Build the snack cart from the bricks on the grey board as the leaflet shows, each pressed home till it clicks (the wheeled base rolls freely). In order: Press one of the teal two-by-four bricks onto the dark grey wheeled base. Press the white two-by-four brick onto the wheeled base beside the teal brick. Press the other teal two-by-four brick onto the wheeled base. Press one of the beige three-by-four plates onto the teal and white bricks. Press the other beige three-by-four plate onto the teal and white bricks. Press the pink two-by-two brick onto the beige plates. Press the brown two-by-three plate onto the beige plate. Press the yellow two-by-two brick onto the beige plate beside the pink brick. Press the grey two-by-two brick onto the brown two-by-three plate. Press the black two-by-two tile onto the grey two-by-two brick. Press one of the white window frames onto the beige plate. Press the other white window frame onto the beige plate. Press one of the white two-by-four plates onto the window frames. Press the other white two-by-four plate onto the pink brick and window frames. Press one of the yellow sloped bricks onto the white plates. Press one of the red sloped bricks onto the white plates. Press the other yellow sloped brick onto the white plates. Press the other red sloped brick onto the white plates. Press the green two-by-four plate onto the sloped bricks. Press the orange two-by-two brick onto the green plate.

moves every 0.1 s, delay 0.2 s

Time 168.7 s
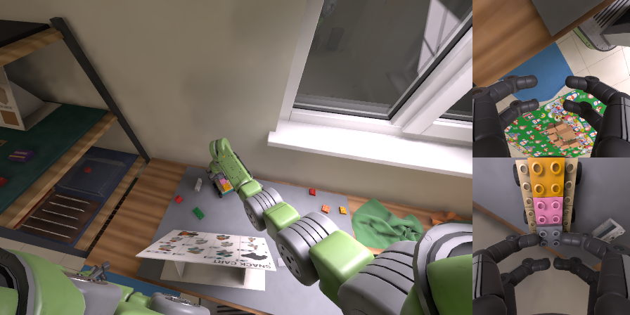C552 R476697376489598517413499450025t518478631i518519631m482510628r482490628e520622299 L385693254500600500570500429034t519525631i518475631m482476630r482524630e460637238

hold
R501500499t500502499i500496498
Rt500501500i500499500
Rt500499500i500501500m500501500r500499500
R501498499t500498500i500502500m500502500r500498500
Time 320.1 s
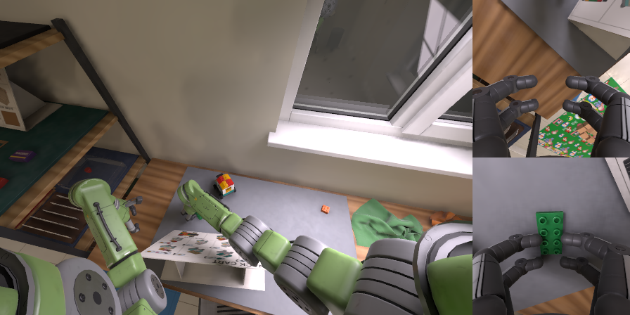C552 R450717334491599510428500430022t518483630i518520631m482518631r482481631e510629280 L398676306500600500547500412034t519525630i518475631m482475630r482524630e445630247

Rm500495500r500505500
R500501498m500495500r500505500
Rm500495500r500505500
Rm500495500r500506500
Rm500495500r500506500
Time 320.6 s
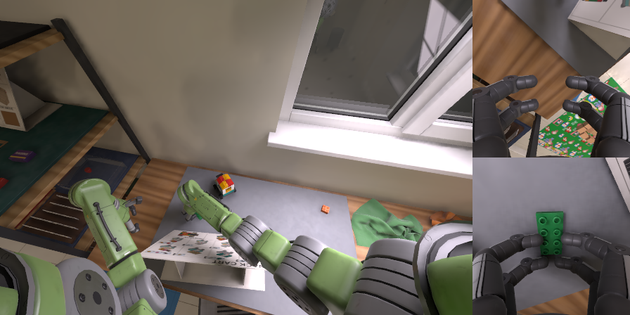C552 R450717334491599510428500430022t518483630i518520631m482511631r482489631e510629280 L398676306500600500547500412034t519525630i518475631m482475630r482524630e445630247

Ri500499499m500499499r500501499
Rt500503499i500495497m500497497r500503497
Rt500505498i500491496m500493495r500507495
Rt500507497i500488494m500491494r500509494
hold
Rt500508497i500487494m500491495r500509495
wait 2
R501499499
R501497499
R501492499
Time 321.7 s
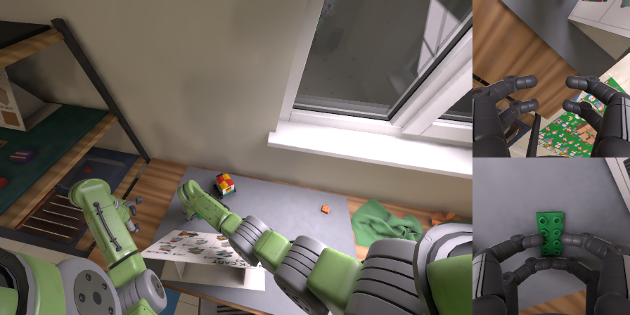C552 R450717334491599510428500430021t518483630i518520631m482506629r482495629e510629280 L398676306500600500547500412034t519525630i518475631m482475630r482524630e445630247

R500487500
R501486499
R501487499
R501491499
hold
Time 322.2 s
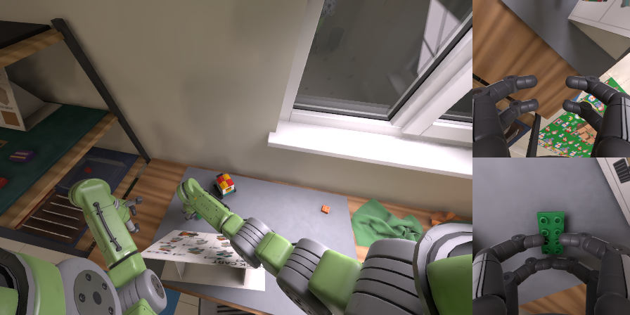C552 R450712334490599510428500430017t518485630i518517630m482506629r482495629e512630278 L398676306500600500547500412034t519525630i518475631m482475630r482524630e445630247

hold
hold
R504495503
R508488507
R515477514501502500500
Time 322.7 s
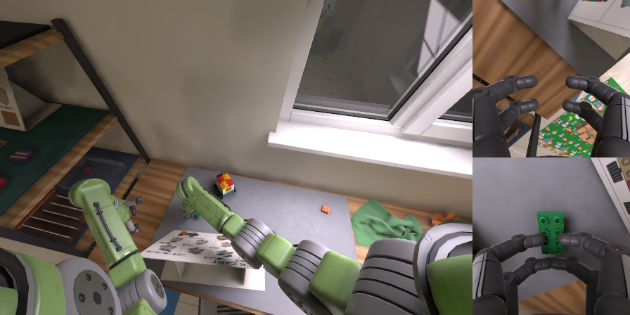C552 R450711334491599510428500430017t518485630i518517630m482506629r482495629e512630278 L398676306500600500547500412034t519525630i518475631m482475630r482524630e445630247

R521468521501504500500
R527461527500507499500
R529457530500509499500
R530456531500510499500
R531457531500510499500
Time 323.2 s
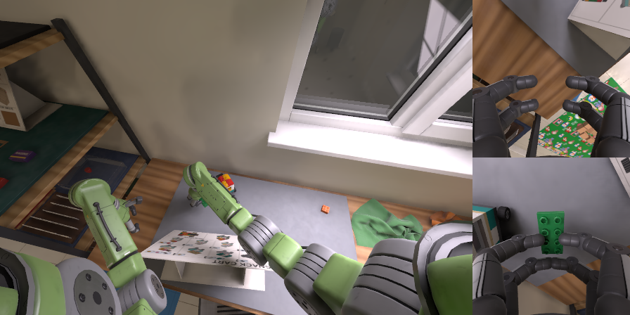C552 R461693346492599511422501437017t518485630i518517630m482506629r482495629e518628281 L398676306500600500547500412034t519525630i518475631m482475630r482524630e445630247

R532466531500509499500
R534478529500508499500
R533495524500505499500
R529507519501503499500
R521512511
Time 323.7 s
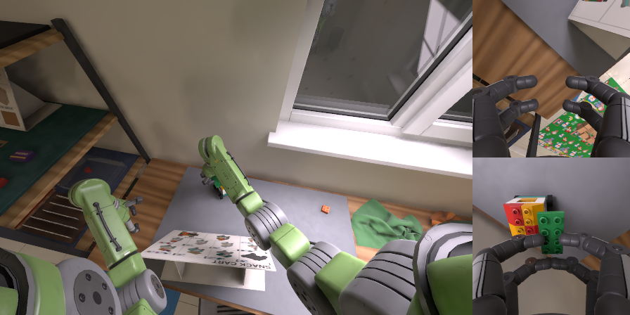C552 R477679362494599512414501449017t518485630i518517630m482506629r482495629e522624289 L398676306500600500547500412034t519525630i518475631m482475630r482524630e445630247

R512508506t500508496i500489496m500491496r500509495
R505504501
R502501500
hold
hold
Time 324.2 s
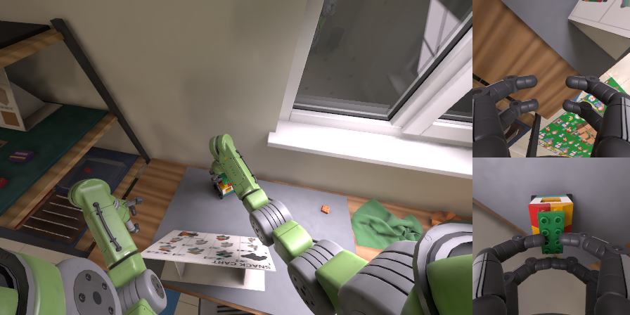C552 R483683365495599513413502450016t518485630i518518631m482505629r482494630e524625290 L398676306500600500547500412034t519525630i518475631m482475630r482524630e445630246

R502499499499500502500
R504500498498500504500
R504500498498500504500
hold
R501500499499500501500
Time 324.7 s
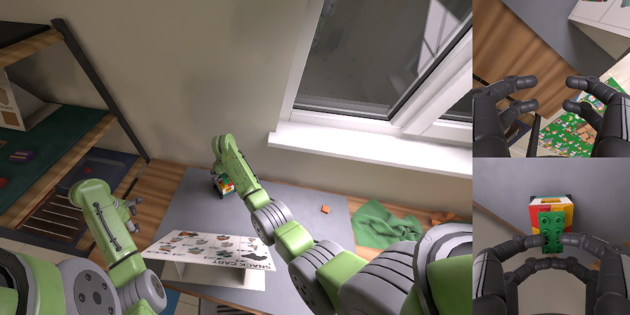C552 R484684365492599511413498450016t518486630i518518631m482505629r482494630e525625290 L398676306500600500547500412034t519525630i518475631m482475630r482524630e445630246

R501502499
R501503499
R501502499
R501502499
R502503499
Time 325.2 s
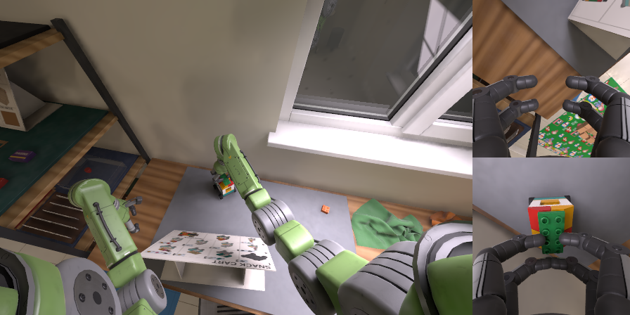C552 R484685365490599510413497450016t518486630i518518631m482505629r482494630e526625290 L398676306500600500547500412034t519525630i518475631m482475630r482524630e445630246

R502505498
R502507497
R502510497
R503513497
R503515497t500506498i500488495m500491495
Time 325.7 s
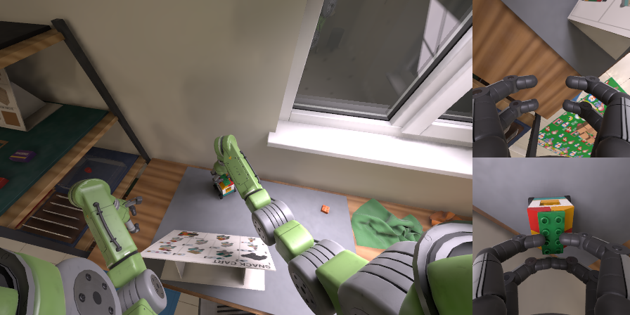C552 R484686366490599511413497450017t518485630i518518631m482505629r482494630e526625291 L398676306500600500547500412034t519525630i518475631m482475630r482524630e445630247

R503516496
R502515496
R503514496
R502510497
R502506498
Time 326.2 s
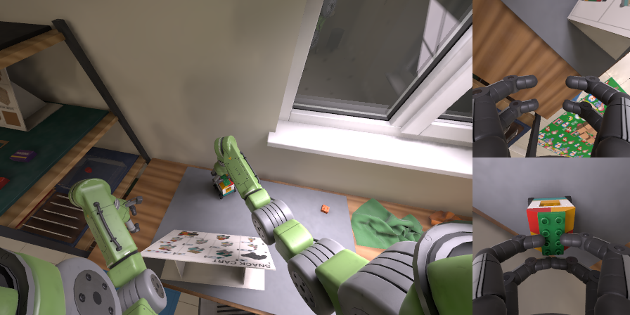C552 R484687366490599510413497450017t518485628i518519629m482505629r482494630e526625292 L398676306500600500547500412034t519525630i518475631m482475630r482524630e445630248

R502502499
R501498499
hold
hold
R502499498
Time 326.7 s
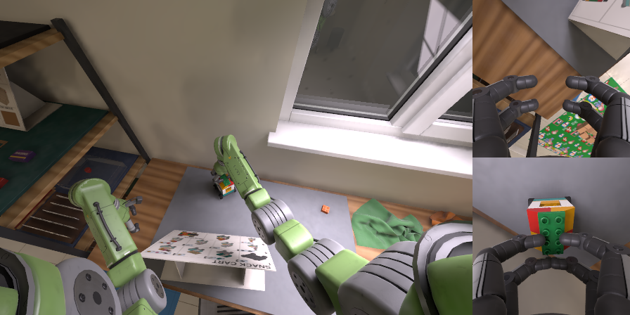C552 R484686365491599509413496450016t518485630i518518631m482505629r482494630e526625291 L398676306500600500547500412034t519525630i518475631m482475630r482524630e445630247

hold
hold
hold
hold
hold
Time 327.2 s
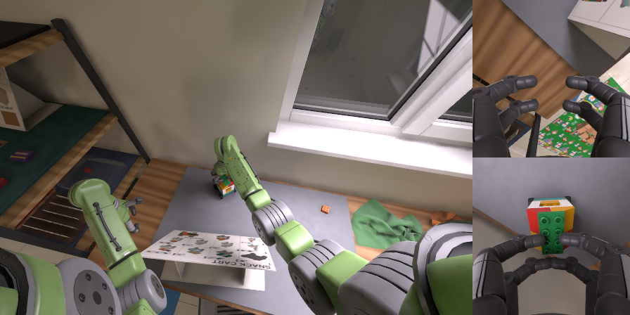C552 R484686365490599510413497450016t518485630i518518631m482505629r482494630e526626290 L398676306500600500547500412034t519525630i518475631m482475630r482524630e445630247

hold
hold
hold
hold
R501500499t500505497i500490495m500493496r500508496
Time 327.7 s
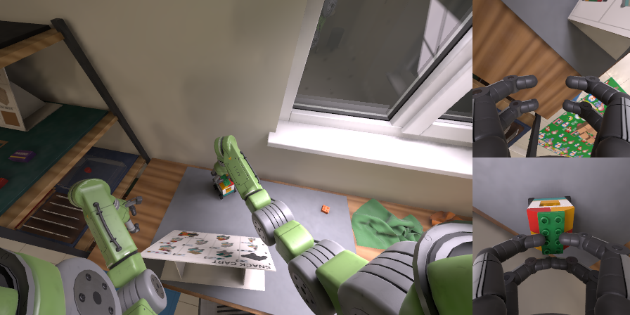C552 R484686365490599510413497450016t518485630i518518631m482505629r482494630e526626290 L398676306500600500547500412034t519525630i518475631m482475630r482524630e445630247

Rt500502499i500496499m500497499r500503499
Rt500499500i500501500m500501500r500499500
R501498499
R501495500t500497500i500502500m500502499r500498499
R501491500t500496500i500504500m500504500r500496500
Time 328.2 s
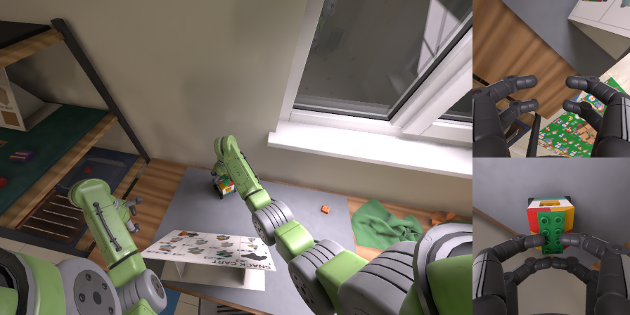C552 R484686365490599510413497450017t518485630i518518631m482507630r482493630e526626290 L398676306500600500547500412034t519525630i518475631m482475630r482524630e445630247

R501488500t500493500i500508499m500513500r500487500
R503486498t500496500i500505499m500513501
R515487496i500502499
R531490492500499500500i500498500
R548490489500497500500i500497500
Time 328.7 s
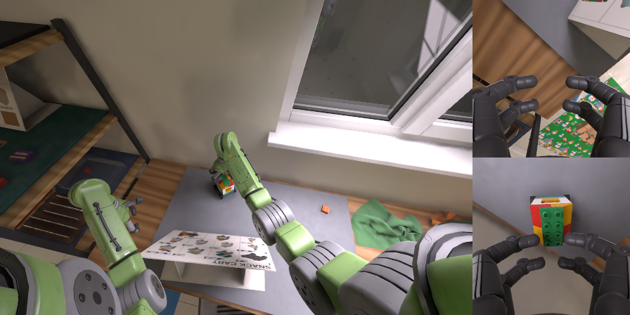C552 R485681365490599510413497450030t518479630i518524630m482518630r482482630e526625290 L398676306500600500547500412034t519525630i518475631m482475630r482524630e445630246

R561489486500496500500
R567489485499494499500
R568490485498492498500
R568492485498490498500
R568495485499489498500
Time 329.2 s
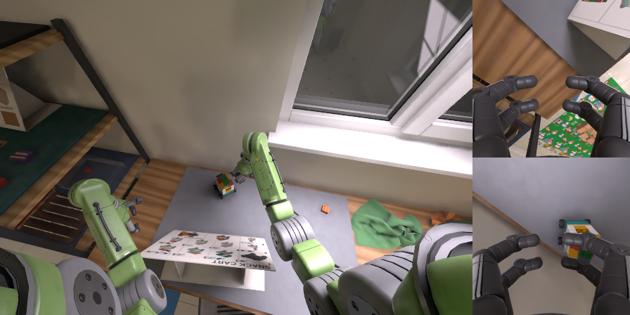C552 R512675359490599510417497444027t518479630i518522630m482521630r482480630e538629281 L398676306500600500547500412034t519525630i518475631m482475630r482524630e445630247

R568497485499489497500
R569499484498488497500
R569502484499488497500
R568507485499488497500
R567515485499488497500e515493495 Le500501500
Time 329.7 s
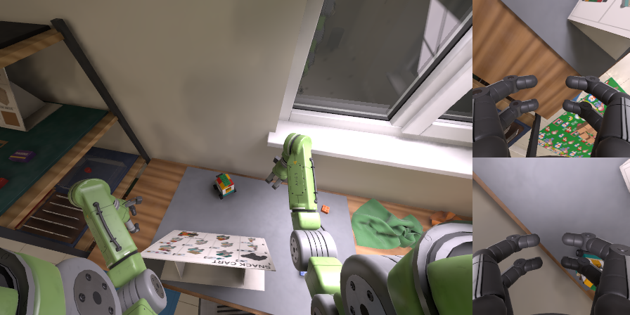C552 R548673352491599506430498428027t518479630i518521630m482521630r482480630e549629273 L398676306500600500547500412034t519525630i518475631m482475630r482524630e445630247

R565523486499489497500
R560532486499490497500
R557539487500490497500
R554543488500491498500
R551544489500493498500
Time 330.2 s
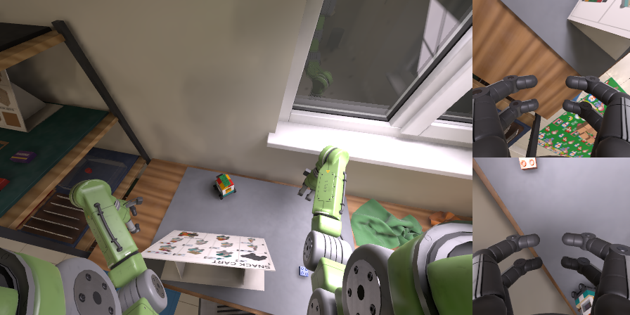C552 R581686345493600503446499416027t518479630i518521630m482521630r482480630e557629271 L398677306500600500547500412034t519525630i518475631m482475630r482524630e444631247

R544540490500496498500
R536534491
R525523493
R516514495
R507506498
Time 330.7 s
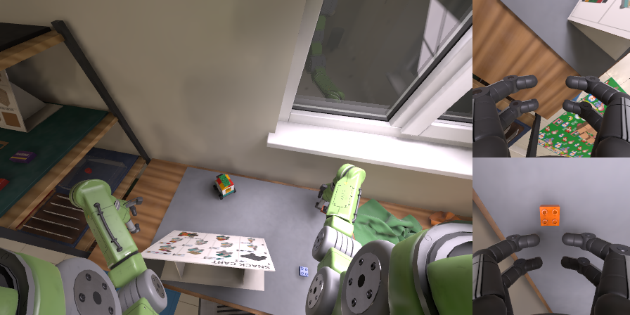C552 R604706340495600502453499412027t518479630i518521630m482521630r482480630e566632274 L397677306500600500547500412034t519525630i518475631m482475630r482524630e444631247

hold
hold
hold
hold
hold
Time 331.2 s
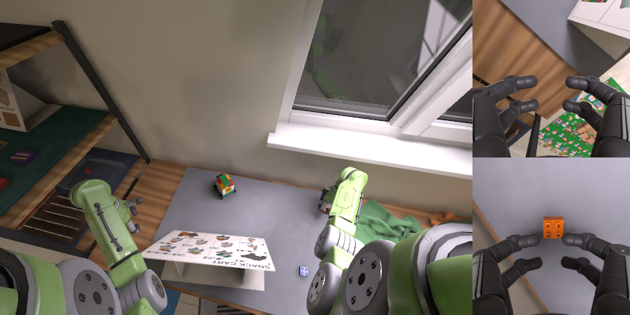C552 R607709339495600502453500412027t518479630i518521630m482521630r482480630e568632275 L398677306500600500547500412034t519525630i518475631m482475630r482524630e444631247

hold
R499499499
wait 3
R499506498501501500500t500501500i500499500m500499500r500501500
R499512497501502500500t500504499i500495498m500495498r500505498
R499514497t500501500i500499500m500499500r500501500
R499510498t500503499i500495498m500495498r500505498
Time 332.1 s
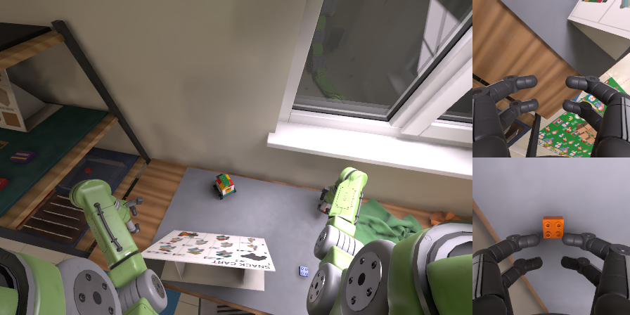C552 R607710339496600503453500412027t518479630i518521630m482521630r482480630e568632274 L398677306500600500547500412034t519525630i518475631m482475630r482524630e444631247

R499507498500501500500t500499501i500501501m500501501r500498501
R500504499
R500502499
hold
hold
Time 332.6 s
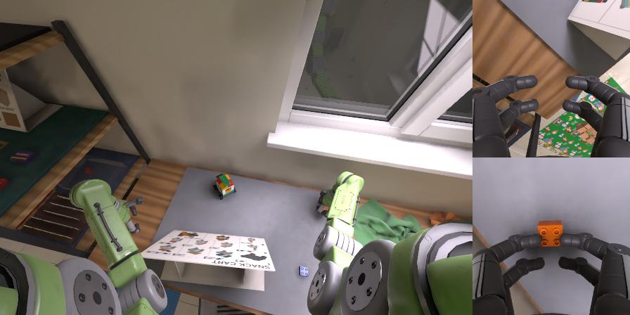C552 R606715339495600503451500413022t518481630i518519630m482518630r482482630e568634274 L397677306500600500547500412034t519525630i518475631m482475630r482524630e444631247

Rt500505500i500496500m500495500r500504500
hold
Rr500505500
Rt500498500i500500501m500495500r500505500
Rm500495500r500504500
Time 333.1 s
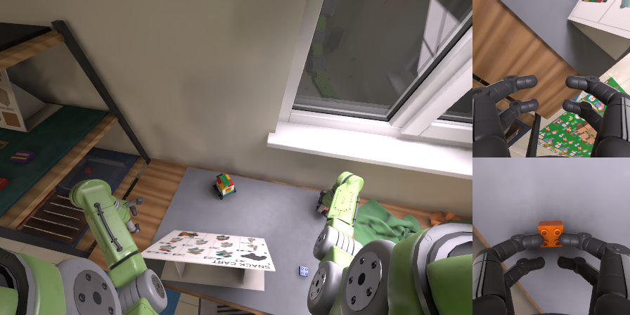C552 R606715339496600503451500413017t518484630i518517630m482515630r482484630e568634274 L398677306500600500547500412034t519525630i518475631m482475630r482524630e444631247

Rm500495500r500505500
R499500499m500495500r500505500
Rm500495500
Rm500495500r500505500
Rr500505500
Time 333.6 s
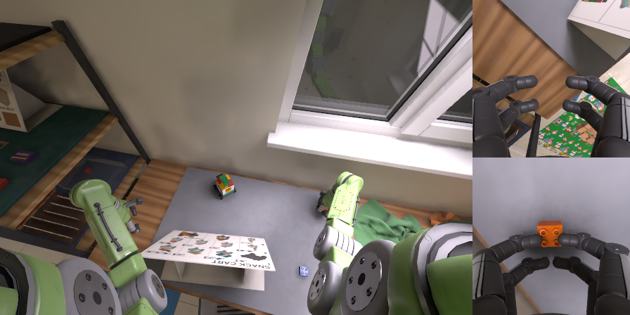C552 R606715339496600503451500413018t518482630i518516630m482509631r482490630e568634274 L398677306500600500547500412034t519525630i518475631m482475630r482524630e444631247

Rt500502500i500499500m500499499r500501499
Rt500506499i500494498m500494497r500505497
Rt500508497i500490495m500490493r500508494
Rt500508497i500489495r500510494
Rt500508496i500488494m500490494
hold
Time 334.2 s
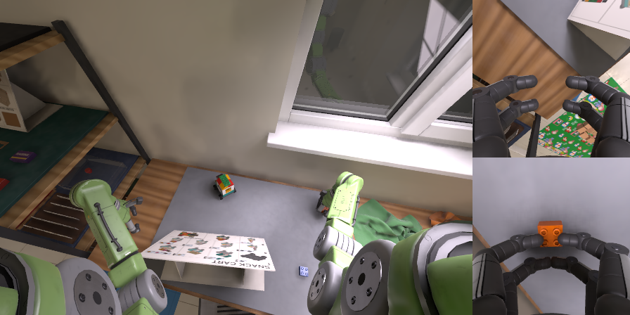C552 R606715339496600503451500413017t518484630i518516630m482505630r482493630e568634274 L397677306500600500547500412034t519525630i518475631m482475630r482524630e444631247

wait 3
R499499499
R499495499
R500490499t501507497i500489495m500492495r500508496
R500486499t501505498i500493497m500495497r500505498
R500485499
R500488500i500492496
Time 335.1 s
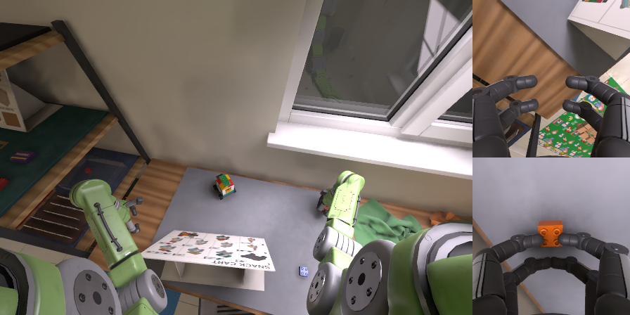C552 R606712338496600503451500413016t518484631i518516631m482505630r482493630e567633274 L397677306500600500547500412034t519525630i518475631m482475630r482524630e444631247

R500494499m500494497r500506497
hold
Rt499506497
Ri500491496
R497496500m500493496r500507496
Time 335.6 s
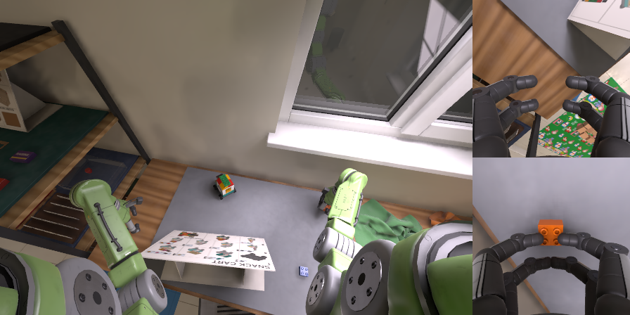C552 R606709338496600503451500413016t519484631i518516631m482505630r482493630e567633273 L398677306500600500547500412034t519525630i518475631m482475630r482524630e444631247

R492490501
R483479503
R471467506500501500500
R463457507500503500500t501507496i500490495m500492495r500508496
R458451508500505501500t501508496i500489495m500491495r500509495
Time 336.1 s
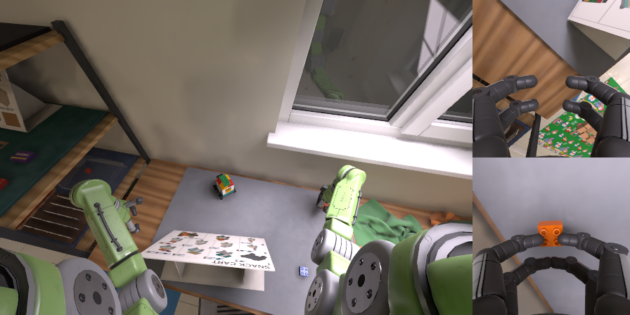C552 R601703339496600503450501413016t518484631i518516631m482505630r482493630e565633272 L397677306500600500547500412034t519525630i518475631m482475630r482524630e444631247

R455450509501506501500t500508495i500488494m500490494r500510494
R453451510501507501500
R450455510500508502500
R445461512500509502500
R440470513500510502500
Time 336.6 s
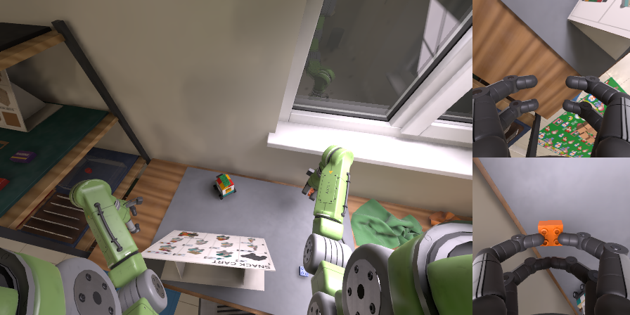C552 R576676345496600505441502420016t518484631i518516631m482505630r482493630e556628269 L398677306500600500547500412034t519525630i518475631m482475630r482524630e444631247

R436479513500510502500
R434488513500510502500
R434495514501509501500
R433501514501509501500
R433505514501509502500e479501516
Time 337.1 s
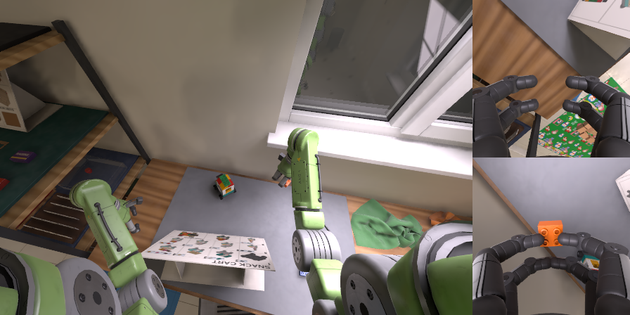C552 R546666351496600506428501430016t518484631i518516631m482505630r482493630e550626273 L398677306500600500547500412034t519525630i518475631m482475630r482524630e445631247

R434508514501509502500e478500516
R434511513501508502500
R435515513502507501500
R436518514502506501500
R442519512501505501500
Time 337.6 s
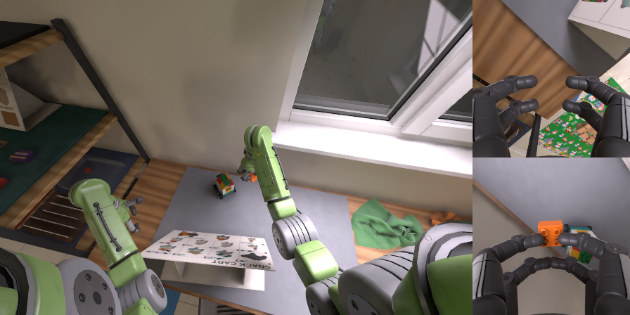C552 R511669359496600508418501442016t518484631i518516631m482505630r482493630e538625281 L398676306500600500547500412034t519525630i518475631m482475630r482524630e445631247

R450517510
R462514507
R475509505
R488505502
hold
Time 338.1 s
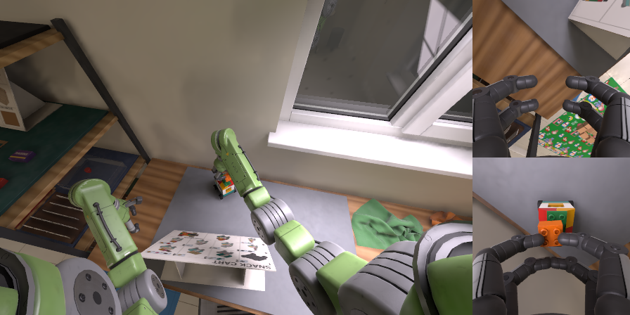C552 R485678364497600509415502447016t518484631i518516631m482505630r482493630e525623290 L398676306500600500547500412034t519525630i518475631m482475630r482524630e445631246

R501500500
R501499500
hold
R501500499499501500500
R503500500496502500500
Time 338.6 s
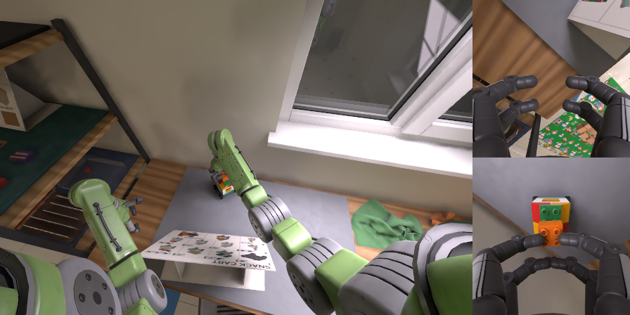C552 R483679365496599510415502447016t518484631i518516631m482505630r482493630e523623291 L398676306500600500547500412034t519525630i518475631m482475630r482524630e445631247

R503500500495503500500
R503501500496503500500
R502502499497502500500
hold
R501501499
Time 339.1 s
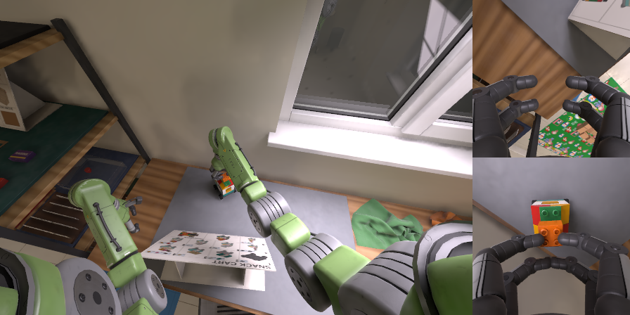C552 R484680365497600504413499450016t518484631i518516631m482505630r482493630e523621294 L398676306500600500547500412034t519525630i518475631m482475630r482524630e445631247

R501502499
R501503499
R501503499
R501504498
R502507497
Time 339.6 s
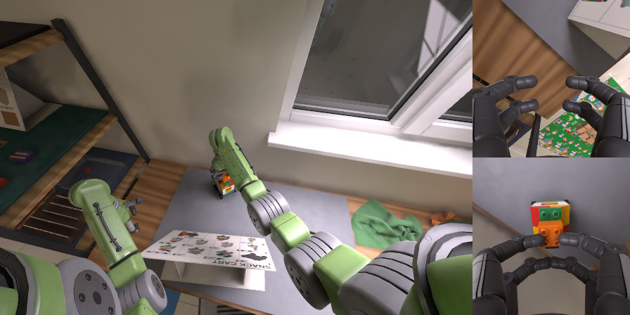C552 R484681365496600503413498451016t518484631i518516631m482505630r482493630e522620295 L398676306500600500547500412034t519525630i518475631m482475630r482524630e445631247

R502510497
R502513497
R503514496
R503514496
R503512496
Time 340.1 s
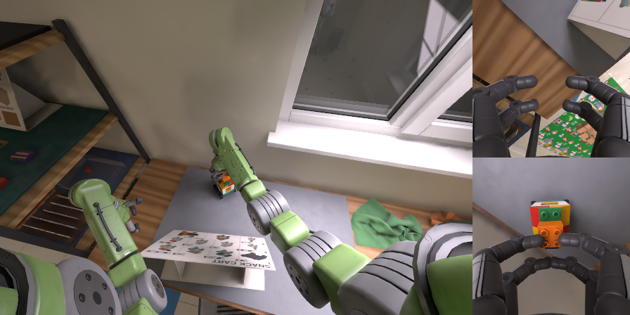C552 R483682366496600503413499450017t518484629i518517629m482505630r482493630e522620296 L398676306500600500547500412034t519525630i518475631m482475630r482524630e445631248

R502509497
R502506497
R502503498
R502502498
hold
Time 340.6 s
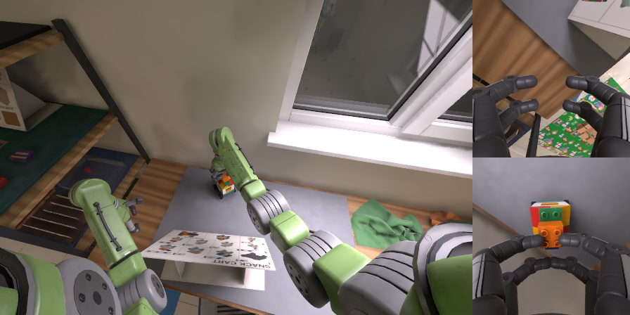C552 R483681365497600503413498450017t518484629i518517629m482505630r482493630e522620296 L398676306500600500547500412034t519525630i518475631m482475630r482524630e445631247

hold
R501499498
R501495498
R501495499
R501496499
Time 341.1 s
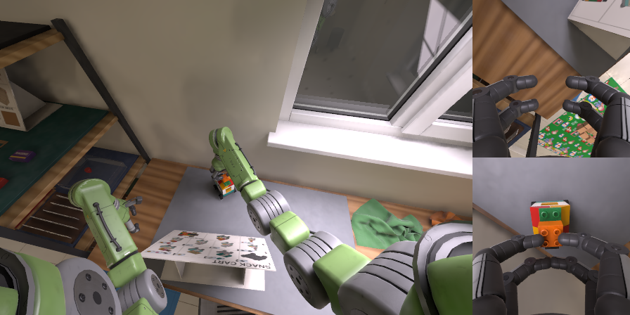C552 R484681365497600503413498450016t518484630i518516631m482505630r482493630e522620295 L398676306500600500547500412034t519525630i518475631m482475630r482524630e445631247

R501499498
R501501498
R501502499
R501502499
R501502499
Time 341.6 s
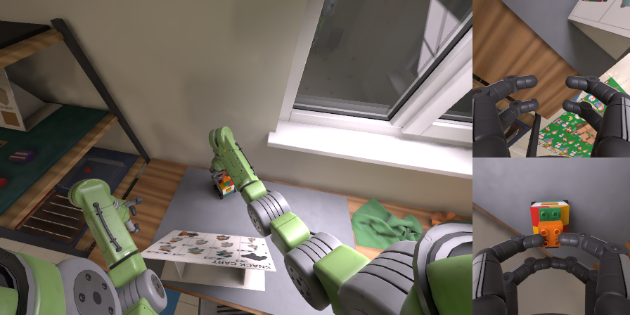C552 R484680365497600503413498450016t518484630i518516631m482505630r482493630e523620295 L398676306500600500547500412034t519525630i518475631m482475630r482524630e445631247

R501503499
R502505498
R502508497
R503511497
R502512497
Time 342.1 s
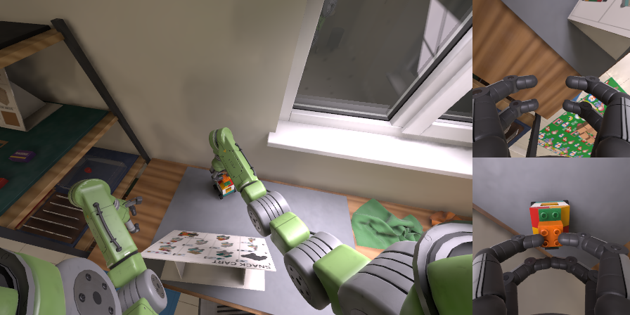C552 R484682365496600503413498451017t518484630i518517631m482505630r482493630e523621295 L398676306500600500547500412034t519525630i518475631m482475630r482524630e445631247

R502512497
hold
R502508497
R502505497
R502502498
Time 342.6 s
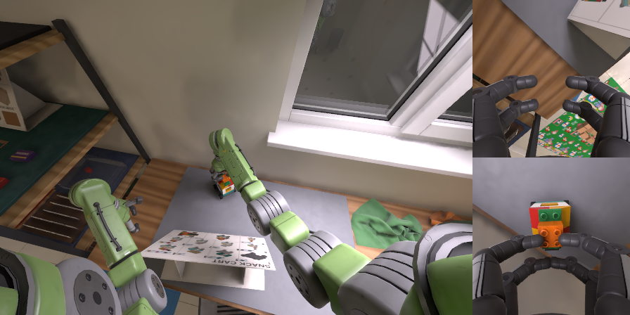C552 R483683366496600503413498450017t518484629i518517629m482505630r482493630e522621296 L398676306500600500547500412034t519525630i518475631m482475630r482524630e445631248

R502499498
R502499498
hold
hold
hold
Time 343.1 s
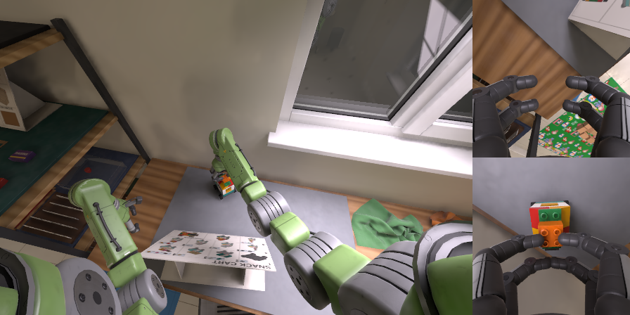C552 R484682364497600503413498451017t518484630i518517631m482505630r482493630e523621295 L398676306500600500547500412034t519525630i518475631m482475630r482524630e445631247

hold
hold
Rt500506498i500490496m500492496r500507496
Rt500502499i500496499m500497499r500503499
Rt500499500i500501500m500501500r500499500
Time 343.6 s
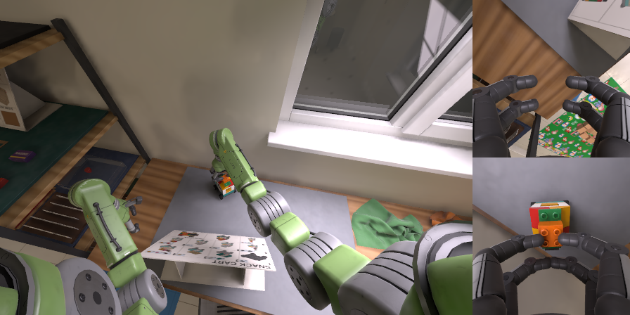C552 R484682364497600503413498451016t518484630i518517631m482505630r482493630e523621295 L398676306500600500547500412034t519525630i518475631m482475630r482524630e445631247

R501500499t500498500
Rt500497500i500503500m500502500r500498500
Rt500497500i500503500m500502499r500498499
Rt500494500i500507500m500507499r500493499
Rt500488500i500513500m500517500r500485500
